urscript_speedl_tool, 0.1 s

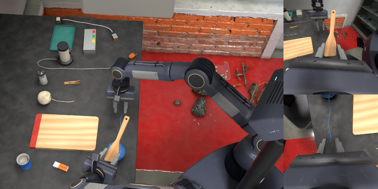R -40 1439 870, -1 97 -23, -100 0 6, 30. L -64 1319 609, 35 47 81, 92 -1 -40, 39. Camera 2309, 3 83 55, 100 -3 0

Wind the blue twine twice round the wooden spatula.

speedl(in_tool([-0.002, -0.005, 0.120, -0.03, 0.04, 0.10]), a=5) # right
rq_move(190) # right
speedl(in_tool([0.000, 0.000, 0.000, 0.00, 0.00, 0.00]), a=5) # left
rq_move(189) # left
